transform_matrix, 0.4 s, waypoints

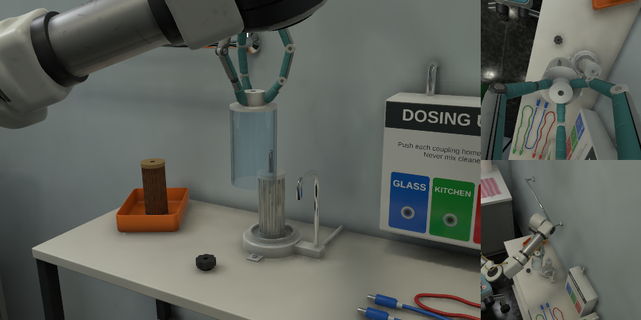R 437 -418 309, 0 0 -100, 94 -35 0, 31, tips 0 -22 199, 19 11 199, -20 12 199. Base. Camera -349 -748 456, 87 39 -28, 40 -91 -3
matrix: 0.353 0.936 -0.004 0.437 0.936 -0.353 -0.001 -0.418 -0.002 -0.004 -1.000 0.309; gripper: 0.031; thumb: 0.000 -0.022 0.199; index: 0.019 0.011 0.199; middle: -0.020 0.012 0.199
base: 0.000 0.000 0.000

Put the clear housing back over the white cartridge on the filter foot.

matrix: 0.353 0.936 -0.002 0.526 0.936 -0.353 -0.001 -0.408 -0.001 -0.001 -1.000 0.348; gripper: 0.017; thumb: 0.000 -0.009 0.195; index: 0.003 0.002 0.193; middle: -0.003 0.001 0.193
